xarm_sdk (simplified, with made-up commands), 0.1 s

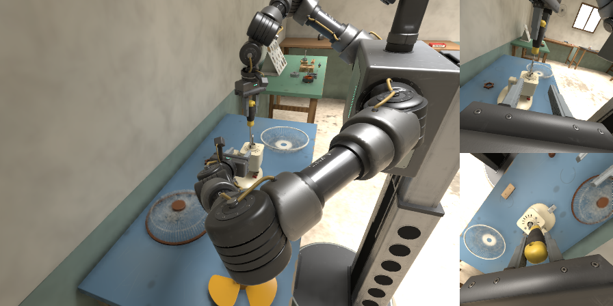R 459 -35 344, 0 0 -100, 50 86 0, 33. L 440 139 272, 0 -98 -18, -100 0 0, 50. Base. Camera 206 800 728, 32 -78 -55, -93 -36 -3
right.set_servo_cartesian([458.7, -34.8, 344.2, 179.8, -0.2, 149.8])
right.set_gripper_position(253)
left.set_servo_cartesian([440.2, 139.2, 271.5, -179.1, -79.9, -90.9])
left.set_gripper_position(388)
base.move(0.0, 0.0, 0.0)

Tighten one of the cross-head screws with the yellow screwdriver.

right.set_servo_cartesian([457.6, -35.2, 339.1, 180.0, -0.3, 149.8])
right.set_gripper_position(153)
left.set_servo_cartesian([440.0, 139.3, 271.5, -178.8, -79.9, -91.2])
base.move(0.1, 0.0, 0.0)
